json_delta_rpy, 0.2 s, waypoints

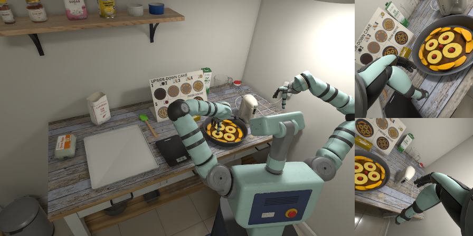R 470 -199 342, 0 0 -100, 100 0 0, 81, tips 13 -10 103, 18 89 104, 3 90 105. L 474 122 162, -11 -2 -99, -99 -8 12, 60, tips 13 -3 105, 20 -75 106, 6 -75 106. Base. Camera -413 463 964, 78 -10 -62, -10 -99 4

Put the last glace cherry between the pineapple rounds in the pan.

{"right": {"position": {"x": 0.2, "y": 0.0, "z": -0.1}}, "left": {"position": {"x": -4.1, "y": 3.3, "z": -0.4}, "rotation": {"roll": 0.4, "pitch": 0.5, "yaw": 0.1}, "thumb": {"thumb_x": 0.2, "thumb_y": 0.1, "thumb_z": -0.4}, "index": {"index_x": 0.0, "index_y": -0.2, "index_z": 0.0}, "middle": {"middle_x": 0.0, "middle_y": -0.2, "middle_z": 0.0}}, "base": {"forward": 0.0, "left": 0.1, "turn_left": 0.0}}
